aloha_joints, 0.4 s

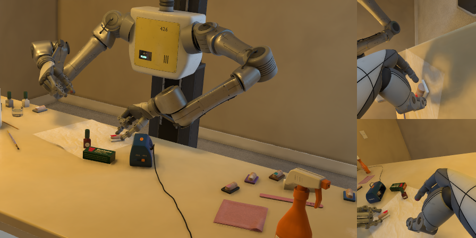R joints 31 29 -14 120 60 -72 58, 620 -72 135, -15 79 -59, 98 19 0, 26, tips 14 21 134, 17 80 135, 7 47 80, -11 43 71. L joints 66 69 -93 100 -22 30 25, 602 155 22, 57 -42 -70, 59 81 0, 22, tips 14 -24 134, 16 -78 136, 7 -47 80, -11 -43 71. Torso joints 580. Camera 1949 1024 637, -85 -41 -32, -46 88 8
[1.147, 1.207, -1.617, 1.747, -0.377, 0.529, 0.443, 0.21, 0.014, -0.024, 0.134, 0.016, -0.078, 0.136, 0.007, -0.047, 0.080, -0.011, -0.043, 0.071, 0.540, 0.498, -0.241, 2.098, 1.041, -1.265, 1.014, 0.25, 0.014, 0.021, 0.134, 0.017, 0.080, 0.135, 0.007, 0.047, 0.080, -0.011, 0.043, 0.071, 0.580]

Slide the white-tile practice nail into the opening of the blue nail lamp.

[1.146, 1.205, -1.616, 1.743, -0.377, 0.532, 0.441, 0.11, 0.016, -0.032, 0.134, 0.017, -0.070, 0.136, 0.007, -0.047, 0.080, -0.011, -0.043, 0.071, 0.540, 0.498, -0.241, 2.097, 1.041, -1.264, 1.014, 0.25, 0.014, 0.021, 0.134, 0.017, 0.079, 0.135, 0.007, 0.047, 0.080, -0.011, 0.043, 0.071, 0.580]
